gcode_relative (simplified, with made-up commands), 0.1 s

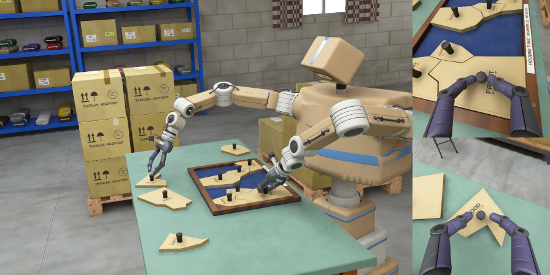R 579 -550 879, 57 -1 -82, -1 -100 0, 31, tips 0 -24 146, 0 24 146. L 319 -107 858, -6 -68 -73, -99 12 -3, 19, tips 0 18 145, 0 -17 147. Base. Camera 1292 1038 1508, -51 -81 -28, -83 55 -7

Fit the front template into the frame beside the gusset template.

T1 G91 G1 X0.2 Y0.5 Z-6.6 A0.0 B0.0 C0.0 S21.3
T2 G91 G1 X-0.1 Y-0.9 Z2.9 A0.0 B0.0 C0.0 S32.3
T2 M100 (thumb) 0.0 -1.4 0.0
